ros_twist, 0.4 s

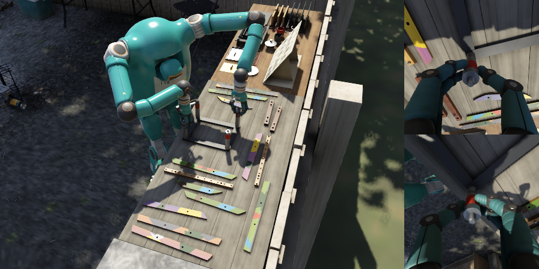R 328 -46 833, -1 -2 -100, 100 -4 -1, 14, tips 0 -17 145, 12 13 145, -12 15 146. L 420 236 836, 1 -4 -100, -95 -31 0, 15, tips 0 17 146, 12 -14 145, -12 -16 146. Base. Camera 1601 -770 2134, -61 40 -69, 56 82 -2

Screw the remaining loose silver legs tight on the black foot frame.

right_twist: {linear: {x: 0.001, y: 0.001, z: 0.000}, angular: {x: -0.03, y: -0.05, z: -2.00}}
right_gripper: {position: 0.000}
right_thumb: {thumb_x: 0.000, thumb_y: 0.000, thumb_z: 0.000}
right_index: {index_x: 0.000, index_y: 0.000, index_z: 0.000}
right_middle: {middle_x: 0.000, middle_y: 0.000, middle_z: 0.000}
left_twist: {linear: {x: 0.001, y: -0.001, z: -0.001}, angular: {x: 0.04, y: -0.10, z: -2.02}}
left_gripper: {position: 0.000}
left_thumb: {thumb_x: 0.000, thumb_y: 0.000, thumb_z: 0.000}
left_index: {index_x: 0.000, index_y: 0.000, index_z: 0.000}
left_middle: {middle_x: 0.000, middle_y: 0.000, middle_z: 0.000}
cmd_vel: {linear: {x: 0.000, y: 0.000}, angular: {z: 0.000}}
